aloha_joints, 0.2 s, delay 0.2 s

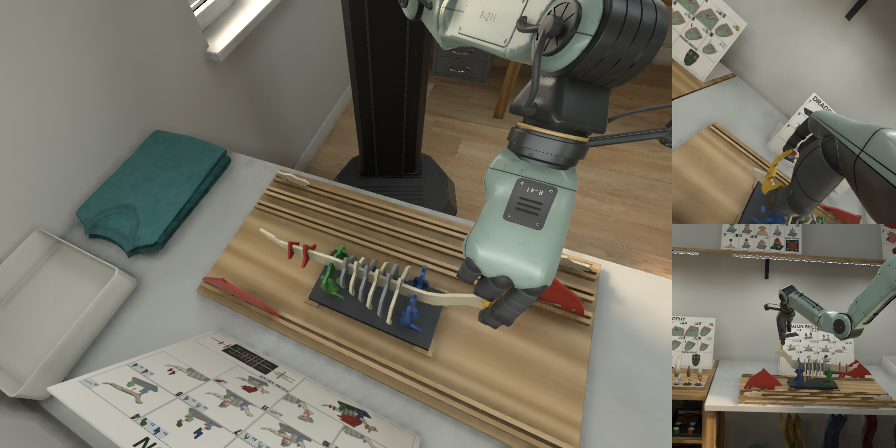R joints -18 34 76 -25 -81 34, 763 147 245, -1 -6 -100, 94 -34 1, 43, tips 18 14 149, 20 98 150, 8 54 76, -14 51 67. Torso joints 795. Base. Camera 936 26 656, -52 -17 -84, -10 99 -14
[-0.315, 0.592, 1.326, -0.428, -1.415, 0.597, 0.37, 0.018, 0.014, 0.149, 0.020, 0.098, 0.150, 0.008, 0.054, 0.076, -0.014, 0.051, 0.067, 0.795, 0.000, 0.000, 0.000]

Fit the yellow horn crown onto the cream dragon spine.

[-0.315, 0.588, 1.311, -0.430, -1.396, 0.606, 0.24, 0.018, 0.024, 0.148, 0.020, 0.089, 0.149, 0.008, 0.053, 0.077, -0.014, 0.050, 0.068, 0.795, 0.000, 0.000, 0.000]
